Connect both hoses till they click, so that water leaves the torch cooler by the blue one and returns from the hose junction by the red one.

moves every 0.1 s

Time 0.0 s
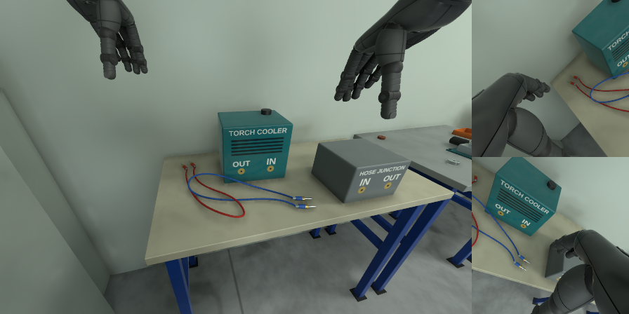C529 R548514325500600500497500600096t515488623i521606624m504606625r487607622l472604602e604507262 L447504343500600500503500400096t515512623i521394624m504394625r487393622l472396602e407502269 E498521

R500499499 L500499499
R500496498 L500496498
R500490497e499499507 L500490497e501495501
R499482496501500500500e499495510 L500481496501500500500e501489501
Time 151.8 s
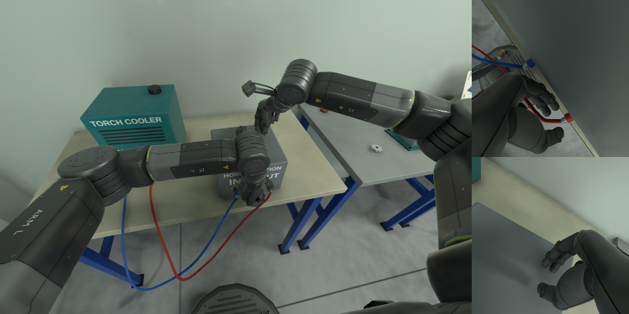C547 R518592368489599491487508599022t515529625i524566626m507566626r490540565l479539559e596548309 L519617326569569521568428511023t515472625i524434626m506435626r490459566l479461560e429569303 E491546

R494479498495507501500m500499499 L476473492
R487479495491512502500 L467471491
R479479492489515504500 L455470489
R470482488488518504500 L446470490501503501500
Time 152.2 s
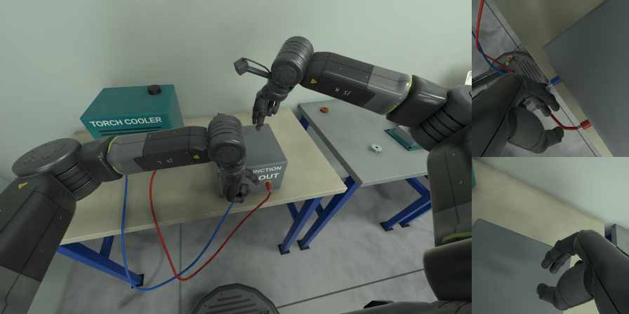C547 R515585366485597483499517599021t515528625i524565625m507565625r490540566l479539559e590544312 L508607323569569521568428511022t515472625i524435626m506435626r490459566l479461560e415563301 E491546

R464485486487519504500 L444473492502506503500
R458491484487519505500 L443475495503508505500
R455496483488519506500 L444476499503508507500
R452501482489519506500 L444476504503508508500
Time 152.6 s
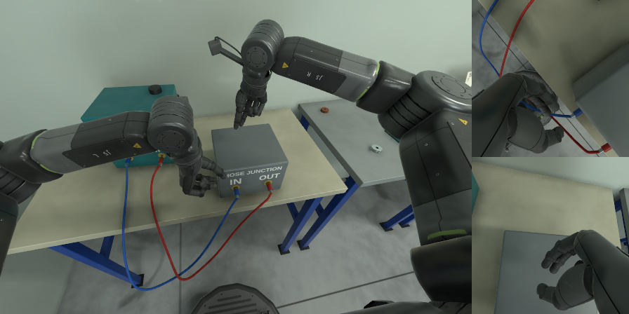C547 R497579359470591471526537589021t515528625i524565625m507565625r490540566l479539559e576541318 L482595321567573517573432502022t515472625i524435626m506435626r490459566l479461560e397556293 E491546

R450505482489518506500 L445476508503508508500
R450510484489518507500 L446476513503508508500
R451514485489518507500 L448476517503508509500
R452519487490519508500 L451475523503507510500e483482483
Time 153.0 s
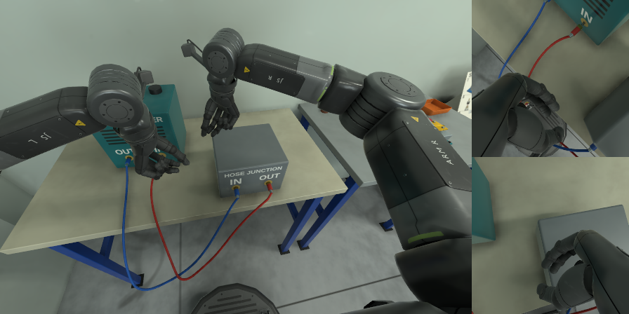C547 R475583353453582467543554572021t515528625i524565625m507565625r490540566l479539559e560544322 L459585326560579513580441490022t515472625i524435626m506435626r490459566l479461560e384549283 E491546

R454523489490519508500 L454475529503507510500e489474487
R459527493491519509500e471518501 L459475535503506511500e497476494
R463530496491519510500 L463475539503506511500e504481501
R468532500491519511500 L468476544502506512500e511478507
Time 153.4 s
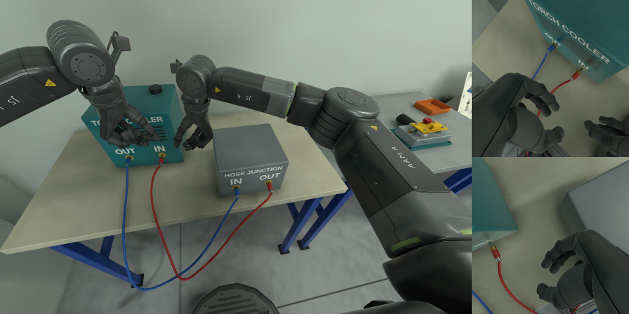C547 R458592350437572471552567553021t515528625i524565625m507565625r490540566l479539559e547551323 L442576339550586511586452481022t515472625i524435626m506435626r490459566l479461560e382540279 E491546

R473536503491518511500 L473479548502506513500e519475513
R479536507492518512500 L479479552503506514500
R484537509492517513500 L483482555503506516500
R489535512492516514500 L489487558502507518500
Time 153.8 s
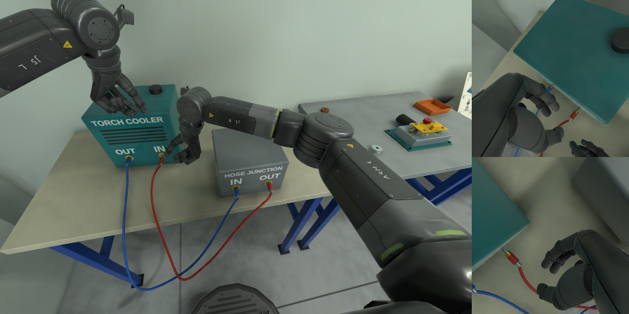C547 R445609353418555483550582527021t515528625i524565625m507565625r490540566l479539559e543564321 L429567362532594509591472471022t515472625i524435626m506435626r490459566l479461560e393531287 E491546

R492532513492516514500 L494493558502507519500
R493526511493514513500 L499502548502507520500
R493519507494511512500 L503509535502506519500
R492512503496508510500 L504514520501504515500
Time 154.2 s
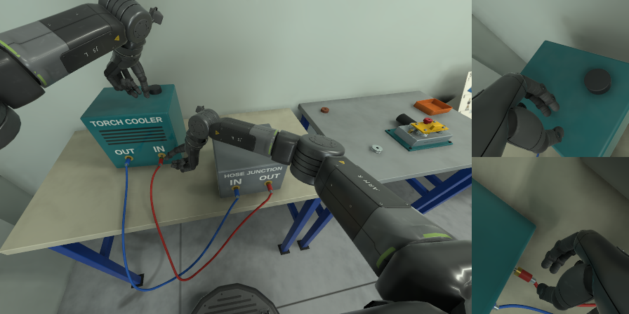C547 R440620358407537495537593508021t515528625i524565625m507565625r490540566l479539559e543575318 L425567382507599507592496461022t515472625i524435626m506435626r490459566l479461560e411529297 E491546

R493507501497506507500 L504514509501503511500
R496502499499503504500 L503509502501502506500
R499499499 L502503500
hold
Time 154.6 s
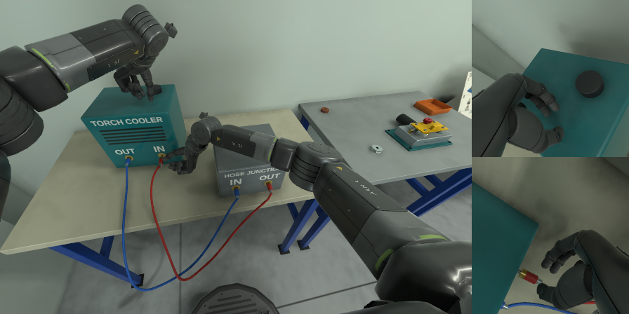C547 R438622359405531499531595504021t515528625i524565625m507565625r490540566l479539559e543579317 L426571385498600508591505459022t515472625i524435626m506435626r490459566l479461560e415531299 E491546

hold
hold
hold
L502499498
R502499499 L503499498
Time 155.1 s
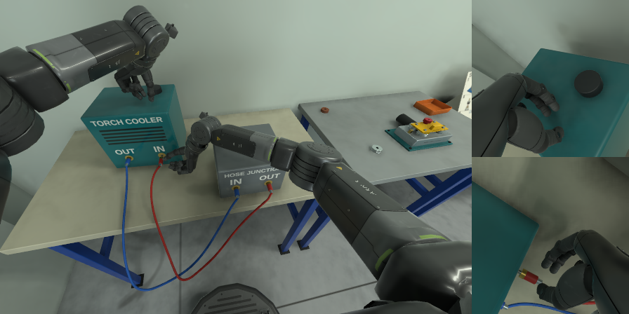C547 R438622359405531499531595504021t515528625i524565625m507565625r490540566l479539559e543579317 L426572385498600508591506459022t515472625i524435626m506435626r490459566l479461560e415531299 E491546

hold
hold
hold
R497500498 L501500499
R493501497 L501503499500500501500
